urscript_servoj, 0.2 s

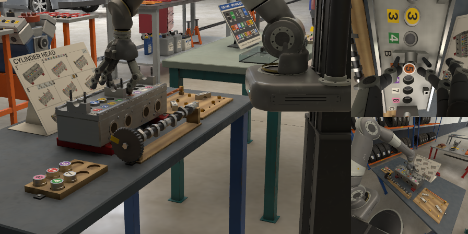R joints 13 34 -15 100 -1 52 -22, 584 -237 160, 6 -2 -100, 90 -43 6, 37, tips 0 -31 175, 30 98 174, 0 30 178, -30 104 173. Torso joints 806. Base. Camera 327 1646 614, 3 -96 -29, -100 -3 -1
servoj([0.2288, 0.5897, -0.2590, 1.7446, -0.0210, 0.9013, -0.3863])
rq_move(192)
set_thumb([0.000, -0.031, 0.175])
set_index([0.030, 0.098, 0.174])
set_middle([0.000, 0.030, 0.178])
set_ring([-0.030, 0.104, 0.173])
set_torso([0.806])
set_base([0.000, 0.000, 0.0000])

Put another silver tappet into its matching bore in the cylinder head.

servoj([0.2291, 0.5893, -0.2586, 1.7461, -0.0198, 0.8990, -0.3861])
rq_move(175)
set_thumb([0.000, -0.038, 0.176])
set_index([0.030, 0.116, 0.164])
set_middle([0.000, 0.033, 0.178])
set_ring([-0.030, 0.117, 0.163])
set_base([0.000, 0.000, -0.0002])
